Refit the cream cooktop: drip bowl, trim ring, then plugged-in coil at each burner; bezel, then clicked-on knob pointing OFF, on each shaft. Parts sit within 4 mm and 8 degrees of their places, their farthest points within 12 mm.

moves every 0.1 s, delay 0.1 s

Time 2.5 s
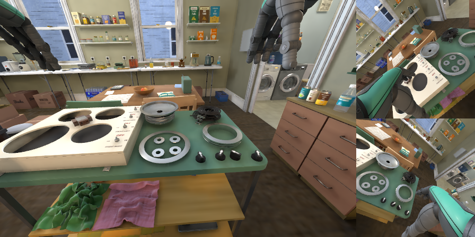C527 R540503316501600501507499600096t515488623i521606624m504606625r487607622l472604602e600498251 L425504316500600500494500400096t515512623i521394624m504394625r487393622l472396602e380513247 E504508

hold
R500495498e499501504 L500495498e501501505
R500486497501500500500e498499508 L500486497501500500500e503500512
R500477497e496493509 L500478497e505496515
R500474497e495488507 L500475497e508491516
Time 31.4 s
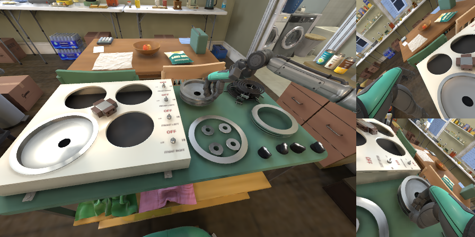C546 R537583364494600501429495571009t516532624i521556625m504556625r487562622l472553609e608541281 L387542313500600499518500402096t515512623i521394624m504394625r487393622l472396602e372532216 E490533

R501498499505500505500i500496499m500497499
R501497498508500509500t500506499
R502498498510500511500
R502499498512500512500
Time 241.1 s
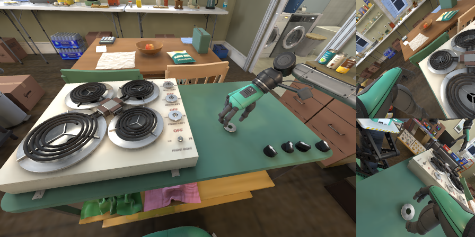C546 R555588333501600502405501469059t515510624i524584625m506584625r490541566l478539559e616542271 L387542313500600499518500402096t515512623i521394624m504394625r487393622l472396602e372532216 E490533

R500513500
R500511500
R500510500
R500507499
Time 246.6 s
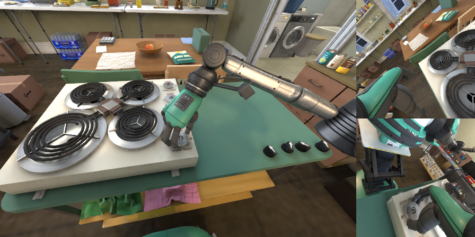C546 R504578306499600502431500428045t515515625i524575626m507576626r490542556l478542551e593547293 L387542313500600499518500402096t515512623i521394624m504394625r487393622l472396602e372532216 E490533

Rt500495500i500507500m500506500r500500502l500499501
Rt500494500i500509500m500508500r500499504l500500503
Rt500496500l501498505
Rr500499506l500499503
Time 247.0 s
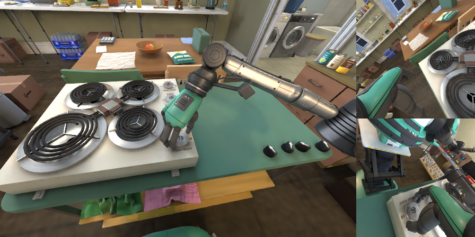C546 R504578306499600502431500428057t515510625i524582626m507582626r490541559l478541553e593547293 L387542313500600499518500402096t515512623i521394624m504394625r487393622l472396602e372532216 E490533

R500499500l501498504
R501492500r500500504
R503485499l501499503
R513482495501502501500r500500502e514490493
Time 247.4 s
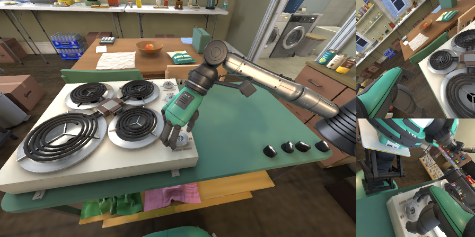C546 R504576306499600502431500428060t514509625i524584626m507584626r490540564l479539558e592547293 L387542313500600499518499402096t515512623i521394624m504394625r487393622l472396602e372532216 E490533

R526483491502505502500e528489482
R540489488503507503500l500500501e543490466
R550497487504509504500
R554502488505510504500
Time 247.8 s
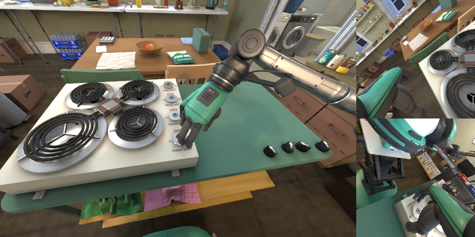C546 R517570303495600506425500434060t514509625i524584626m507584626r490540566l479539559e604543285 L387542313500600500518500402096t515512623i521394624m504394625r487393622l472396602e372532216 E490533

R555506490505510504500
R555508494505510504500
R555510497505510503500
R554511500505510503500
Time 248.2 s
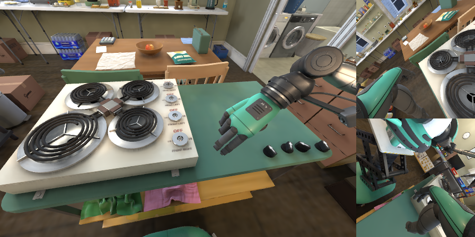C546 R541573300490598516416500446060t515509625i524584626m507584626r490540566l479539560e623534256 L387542313500600499518499402096t515512623i521394624m504394625r487393622l472396602e372532216 E490533

R554512503505510503500e506477442
R554513507505511503500
R552514510506511502500
R547514511506509501500
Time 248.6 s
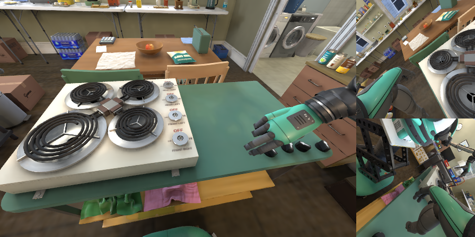C546 R565578302488596525408499460060t515509625i524584626m507584626r490540566l479539560e627523231 L387542313500600499518499402096t515512623i521394624m504394625r487393622l472396602e372532216 E490533

R540512511505508501500
R530509510504506501500
R520506507502504501500
R510503504501502500500
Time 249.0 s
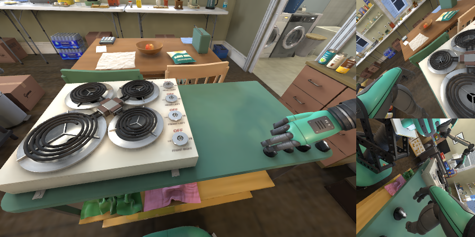C546 R580583306489594533405500470060t515509625i524584626m507584626r490540566l479539560e626520223 L387542313500600500518500402096t515512623i521394624m504394625r487393622l472396602e372532216 E490533

hold
hold
hold
R500500499t500505500i499495500m500494500
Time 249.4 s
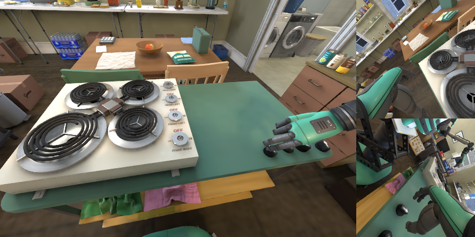C546 R582584307490594534404500471060t515509625i524584626m507584626r490540566l479539560e626520222 L387542313500600499518500402096t515512623i521394624m504394625r487393622l472396602e372532216 E490533

R500502499t500511500i499489500m500489500
R500503499500500499500t500512500i500488500m500488500
R500503499t500511500i500488500m500489500
R501503498t500503500i500494500m500494500
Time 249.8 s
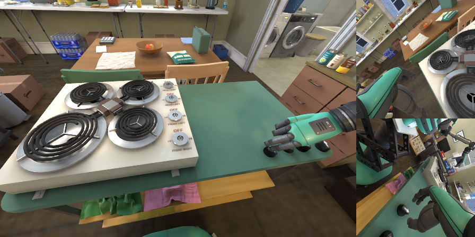C546 R582585307491594534404501471039t515520625i524574626m507573626r490540566l479539560e626520222 L387542313500600499518500402096t515512623i521394624m504394625r487393622l472396602e372532216 E490533

R501503498t500503500i500496500
R500502499501500499500i500498499m500498499
R500503499t501507499i500496499m500496499r500500499l500500499
R500508499t500502500i500499500m500499500r499500500l500501500
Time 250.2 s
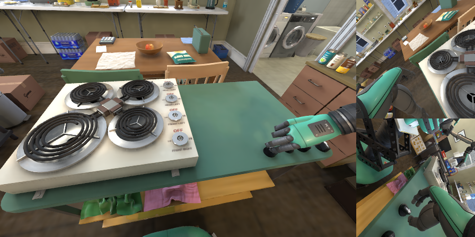C546 R582586306491593535404502471029t515523625i524568625m507568625r490540566l479539560e626520222 L387542313500600499518500402096t515512623i521394624m504394625r487393622l472396602e372532216 E490533

R500514500t500501500i500501500m500501500l500501500
R501515500r500500501l500500501
R501512500
R500506500
